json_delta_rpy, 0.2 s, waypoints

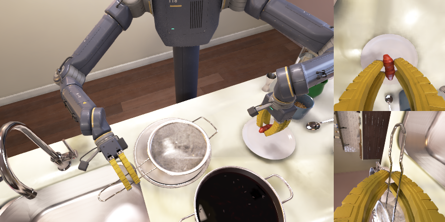R 784 -191 1043, 71 54 -46, -36 -28 -89, 2. L 562 278 1004, 1 0 -100, -93 -36 0, 22. Camera 997 -37 1665, -63 -7 -78, -2 100 -8

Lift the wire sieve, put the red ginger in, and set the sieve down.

{"right": {"position": {"x": -0.2, "y": -0.7, "z": 15.6}, "rotation": {"roll": 0.3, "pitch": 0.3, "yaw": -0.1}, "grip": 0.00}, "left": {"position": {"x": 9.3, "y": -34.4, "z": 43.8}, "rotation": {"roll": 0.2, "pitch": 0.5, "yaw": 1.2}, "grip": 0.17}}
